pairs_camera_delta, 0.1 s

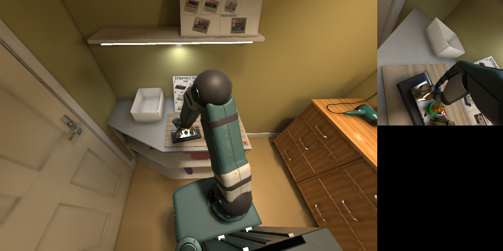R -67 26 886, 11 54 83, -58 -65 50, 6, tips 15 31 124, 16 61 125, 6 44 69. Base. Head -12 52. Camera 821, 0 -62 -78

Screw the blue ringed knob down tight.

position x=+2 y=+0 z=+0 rotation rx=-6.5 ry=+2.1 rz=+27.6 grip=-6 thumb thumb_x=+1 thumb_y=+11 thumb_z=-3 index index_x=+1 index_y=-11 index_z=-4 middle middle_x=+0 middle_y=+0 middle_z=-2 | base forward=+0 left=+0 turn_left=+0.0
